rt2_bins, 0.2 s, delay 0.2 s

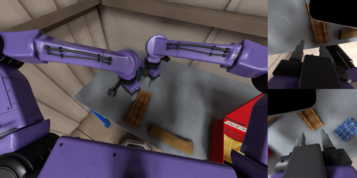R 451 -10 183, -6 6 -100, 66 75 0, 50. L 363 67 184, 3 -2 -100, -66 -75 0, 50. Base. Head 9 56. Camera 121 11 601, 55 8 -83, 15 -99 0

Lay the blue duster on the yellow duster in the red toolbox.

0 128 128 128 128 128 128 119 128 128 128 128 128 128 120 128 128 137 128 128
